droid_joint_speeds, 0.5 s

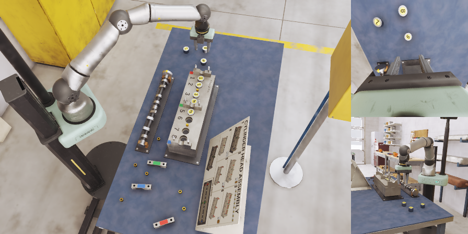R joints -6 55 -30 56 25 74 120, 711 -90 160, 0 -1 -100, 65 -76 0, 51. Torso joints 575. Base. Camera 64 -971 1347, 23 46 -86, 83 -55 -7

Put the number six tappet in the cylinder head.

[-0.01, 0.32, 0.07, -0.19, 0.05, -0.15, 0.10, 0.54, 0.000, 0.000, 0.000, 0.000]
